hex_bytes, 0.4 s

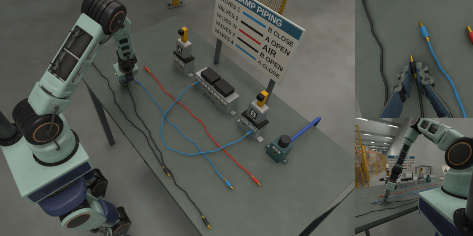R -255 985 932, -21 91 36, 87 0 49, 12. Base. Camera 1008, 0 81 59, 100 0 0

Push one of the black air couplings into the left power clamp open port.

8CA80E6377A17F68EBFFF800800800
